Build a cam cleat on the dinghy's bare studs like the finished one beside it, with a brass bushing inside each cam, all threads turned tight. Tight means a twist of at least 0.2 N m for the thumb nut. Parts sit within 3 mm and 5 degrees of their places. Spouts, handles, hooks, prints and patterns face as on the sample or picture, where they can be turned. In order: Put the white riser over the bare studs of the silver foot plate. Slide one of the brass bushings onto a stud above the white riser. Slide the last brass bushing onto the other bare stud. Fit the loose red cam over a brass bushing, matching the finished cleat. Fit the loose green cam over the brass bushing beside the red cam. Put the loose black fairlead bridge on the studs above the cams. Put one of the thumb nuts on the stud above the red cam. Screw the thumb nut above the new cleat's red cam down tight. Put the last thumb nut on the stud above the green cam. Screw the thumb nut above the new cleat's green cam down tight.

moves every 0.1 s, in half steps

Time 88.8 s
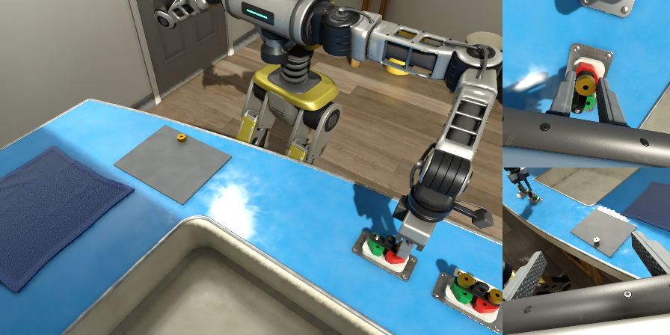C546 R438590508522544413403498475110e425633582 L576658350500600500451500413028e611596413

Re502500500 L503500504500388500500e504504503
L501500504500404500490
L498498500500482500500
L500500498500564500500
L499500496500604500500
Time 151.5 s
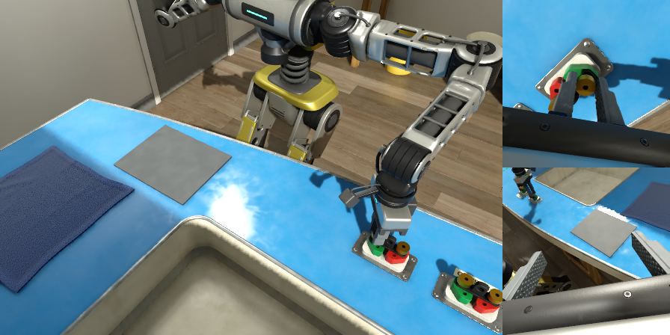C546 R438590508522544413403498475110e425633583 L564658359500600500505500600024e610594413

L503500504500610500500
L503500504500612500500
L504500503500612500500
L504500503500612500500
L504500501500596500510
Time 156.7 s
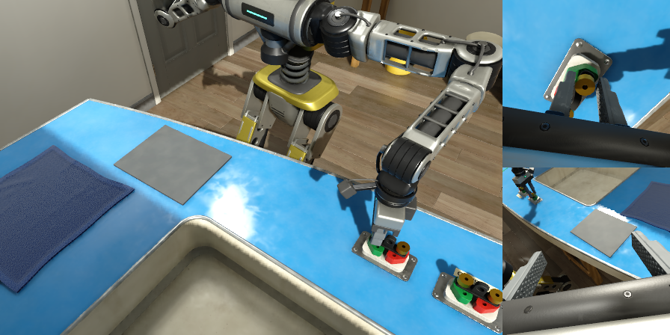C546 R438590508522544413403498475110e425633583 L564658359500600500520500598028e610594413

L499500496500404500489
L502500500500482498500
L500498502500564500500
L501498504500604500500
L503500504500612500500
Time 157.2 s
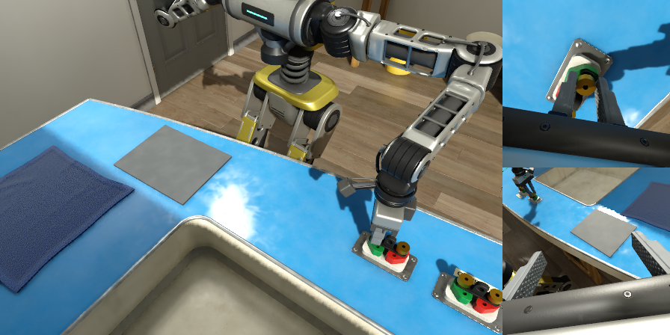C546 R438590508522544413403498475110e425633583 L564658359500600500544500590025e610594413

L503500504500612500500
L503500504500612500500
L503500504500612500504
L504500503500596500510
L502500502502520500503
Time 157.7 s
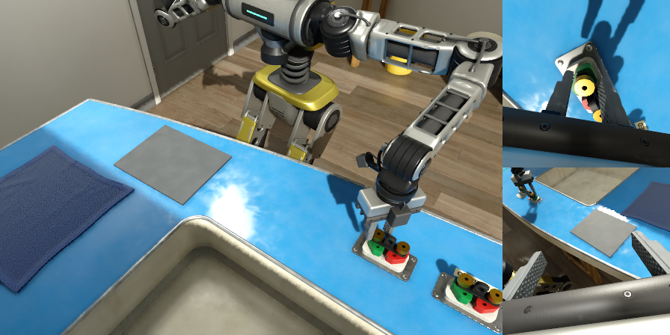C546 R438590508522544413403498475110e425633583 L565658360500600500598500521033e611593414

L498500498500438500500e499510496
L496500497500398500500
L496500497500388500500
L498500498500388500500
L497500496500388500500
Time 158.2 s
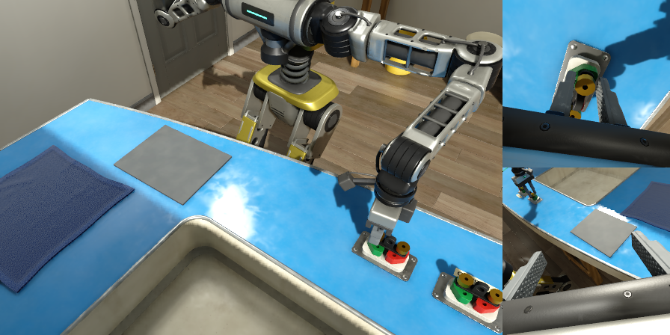C546 R438590508522544413403498475110e425633583 L564658359500600500549500587028e611594413

L499500496500388500500
L499500496500404500485
L500500500500482500500
L500500502500564500500
L501500504500604500500
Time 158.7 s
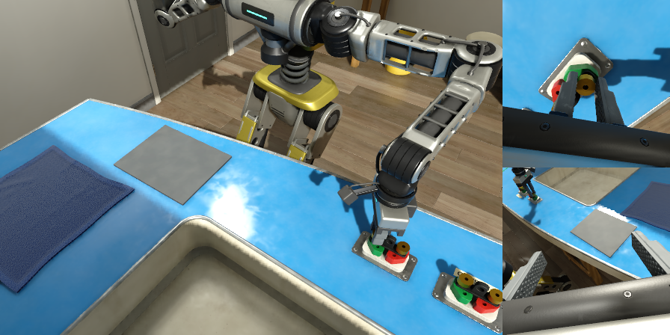C546 R438590508522544413403498475110e425633583 L564658359500600500514500599023e610594413

L501500504500604500500
L500500502500566500500
L500500502500526500500
hold
hold
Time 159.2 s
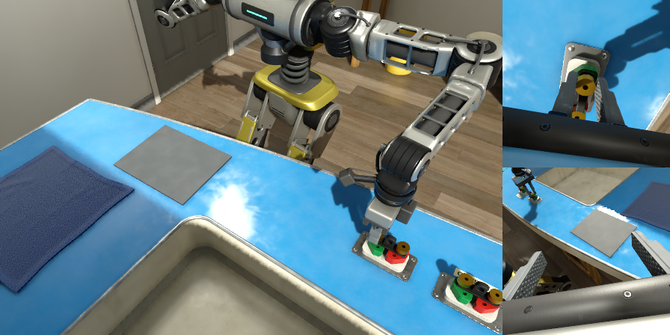C546 R438590508522544413403498475110e425633583 L564658359500600500560500580024e611593413

L502500502500548500500
L503500504500586500500e502506500
L502500502502564500500
L502500502502524500500
hold
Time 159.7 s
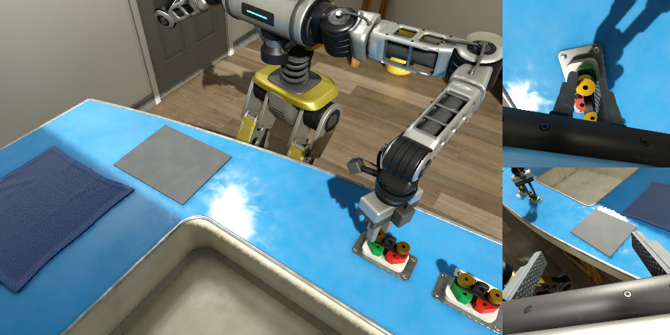C546 R438590508522544413403498475110e425633583 L564658359500600500587500549023e611594413

hold
L502500502500544500500
L504500501500584500500
L502500502500566500500
hold
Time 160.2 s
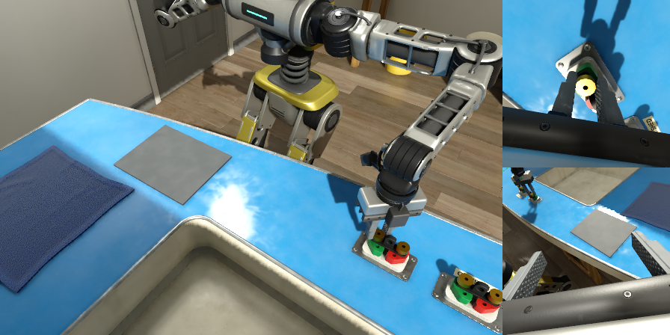C546 R438590508522544413403498475110e425633583 L564658360500600500599500510025e611594414

hold
L502500500500502498500
hold
hold
L502500500500500500510
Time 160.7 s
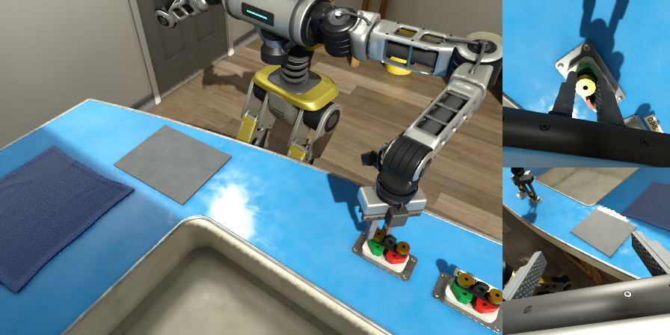C546 R438590508522544413403498475110e425633583 L564658360500600500600500510024e611594414

L502500500500500500508
L500500500
hold
hold
hold
L498500500500474500500
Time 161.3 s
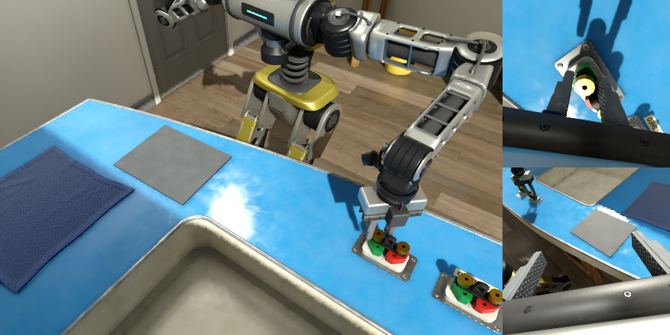C546 R438590508522544413403498475110e425633583 L565658360500600500600500510032e611593414

L496500501500448500496
L496500499500438500500
L496500499500440500500
L498500500500462500500
L500500500
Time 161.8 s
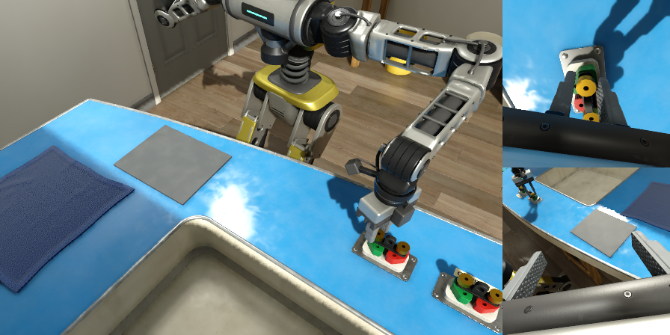C546 R438590508522544413403498475110e425633583 L564659360500600500584500554028e611594413

hold
L500500500500500500485
hold
hold
hold
L500500500500502500500
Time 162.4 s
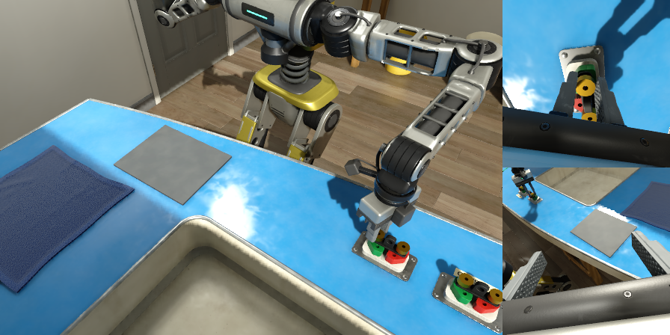C546 R438590508522544413403498475110e425633583 L564658360500600500584500554023e611594413

L500500500500512500500
L500500500500522500500
L500500500500528500500
L500500500500526500500
L500500498500518500500
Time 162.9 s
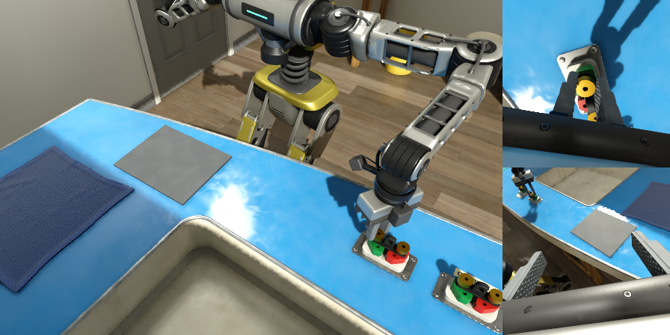C546 R438590508522544413403498475110e425633583 L564658360501600500593499538023e611593413

hold
hold
L500500500500500500500
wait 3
L500500498500500500510
hold
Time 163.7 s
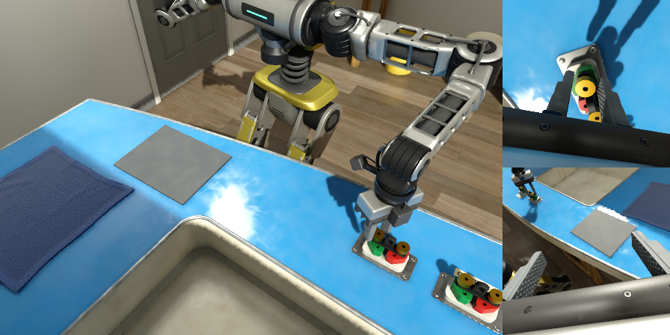C546 R438590508522544413403498475110e425633583 L564658360500600501593499537033e611593413

hold
hold
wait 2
L500480500498502500500
L502456500498502500527
L512432502494502497500
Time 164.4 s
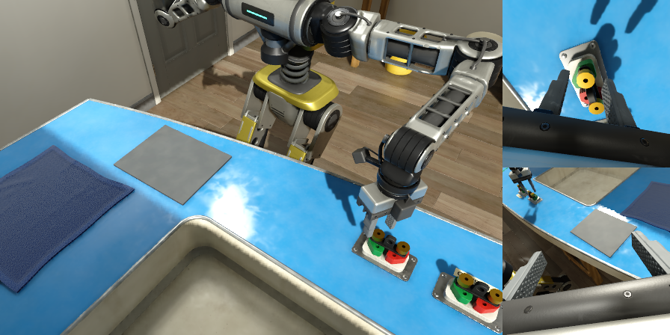C546 R438590508522544413403498475110e425633583 L564652360501600499593500536058e611593414

L527420505489500493500
L552424511485500492500
L573440519485500492500
L588458523485500492500e542474577
L592470526483500492500e540476586
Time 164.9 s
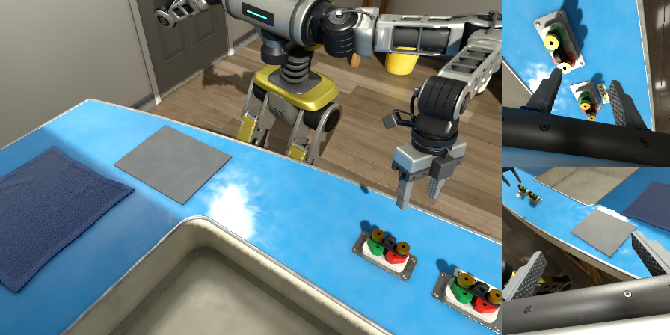C546 R438590508522544413403498475110e425633583 L582636364508598485593498536060e620587428

L594482528485500492500e534480586
L590490524485500492500e527486585
L571496519489500493500
L550496514491500495500
L525498507
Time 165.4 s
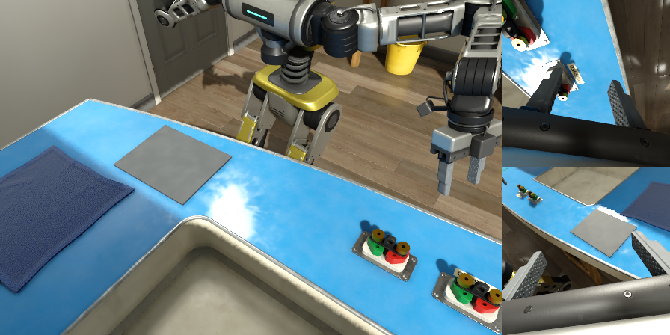C546 R438590508522544413403498475110e425633583 L601633369513595473593497536060e626583448

hold
hold
hold
hold
hold
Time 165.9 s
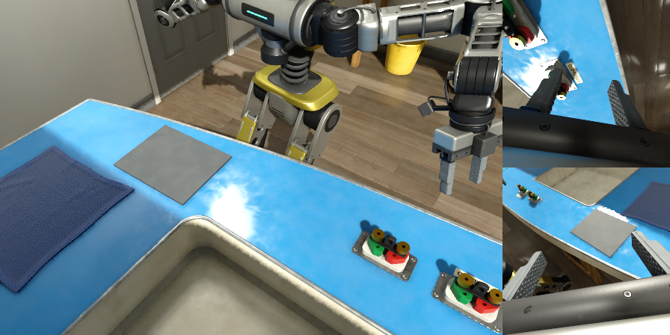C546 R438590508522544413403498475110e425633583 L601633369513595473593497536060e627583448

hold
hold
hold
hold
hold
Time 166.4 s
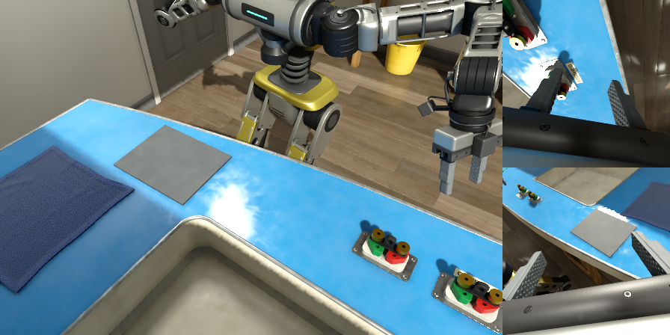C546 R438590508522544413403498475110e425633583 L601633369513595474593497536060e626583448

done
